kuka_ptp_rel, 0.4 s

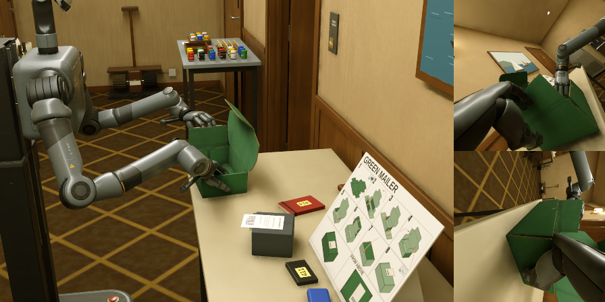R joints 8 28 -21 107 53 -52 -88, 588 -126 828, 70 6 -71, -9 100 -1, 4, tips 16 39 122, 25 59 123, 6 59 123, -14 59 121. L joints 1 24 3 109 94 -61 -68, 546 154 915, 40 -60 -70, -28 64 -71, 55, tips 16 -11 124, 27 -82 125, 6 -83 125, -16 -83 121. Torso joints 663. Base. Camera 376 -1782 1605, 12 93 -36, 99 -14 -2

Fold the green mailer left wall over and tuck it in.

R: PTP_REL {A1 -0.01, A2 0.03, A3 0.06, A4 -0.02, A5 0.12, A6 0.00, A7 -0.08}
R: GRIP(0.0)
L: PTP_REL {A1 9.93, A2 2.46, A3 -7.73, A4 -6.87, A5 -2.66, A6 -5.81, A7 1.26}
L: GRIP(55.6)
